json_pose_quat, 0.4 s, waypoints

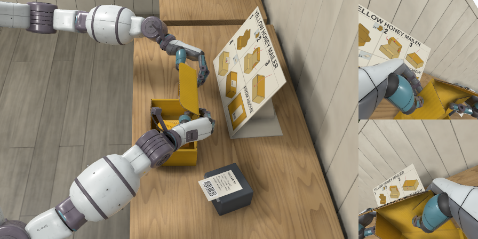R 882 -301 170, 36 83 -42, 92 -40 1, 7, tips 22 41 153, 30 68 154, 6 70 154. L 930 -152 168, -21 -88 -42, -97 24 -1, 8, tips 21 -43 152, 30 -72 155, 6 -70 153. Base. Camera 476 -1179 1197, 25 63 -74, 94 -35 2
{"right": {"position": [0.882, -0.301, 0.170], "rotation": [0.293, -0.704, -0.464, -0.450], "gripper": 0.007, "thumb": [0.022, 0.041, 0.153], "index": [0.030, 0.068, 0.154], "middle": [0.006, 0.070, 0.154]}, "left": {"position": [0.930, -0.152, 0.168], "rotation": [0.419, 0.518, -0.665, 0.337], "gripper": 0.008, "thumb": [0.021, -0.043, 0.152], "index": [0.030, -0.072, 0.155], "middle": [0.006, -0.070, 0.153]}, "base": [0.000, 0.000, 0.000]}

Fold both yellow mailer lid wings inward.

{"right": {"position": [0.883, -0.300, 0.170], "gripper": 0.000, "thumb": [0.023, 0.049, 0.151], "index": [0.030, 0.063, 0.153], "middle": [0.006, 0.066, 0.153]}, "left": {"position": [0.919, -0.166, 0.168], "rotation": [0.421, 0.516, -0.666, 0.336], "gripper": 0.037, "thumb": [0.022, -0.028, 0.154], "index": [0.030, -0.087, 0.155], "middle": [0.006, -0.086, 0.154]}}
